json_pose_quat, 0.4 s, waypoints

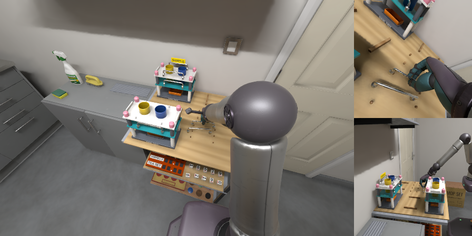R 560 177 897, 3 1 -100, 99 11 3, 2, tips 15 38 124, 24 56 125, 6 56 125, -10 40 60, -21 39 55. Base. Camera 18 177 1517, 64 19 -75, 28 -96 0
{"arm": {"position": [0.560, 0.177, 0.897], "rotation": [0.009, 0.668, 0.744, 0.013], "gripper": 0.002, "thumb": [0.015, 0.038, 0.124], "index": [0.024, 0.056, 0.125], "middle": [0.006, 0.056, 0.125], "ring": [-0.010, 0.040, 0.060], "little": [-0.021, 0.039, 0.055]}, "base": [0.000, 0.000, 0.000]}

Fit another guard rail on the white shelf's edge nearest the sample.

{"arm": {"position": [0.558, 0.183, 0.987], "rotation": [0.009, 0.673, 0.739, 0.013], "gripper": 0.000, "thumb": [0.016, 0.049, 0.121], "index": [0.023, 0.050, 0.123], "middle": [0.005, 0.050, 0.122], "ring": [-0.010, 0.041, 0.057], "little": [-0.021, 0.040, 0.053]}}
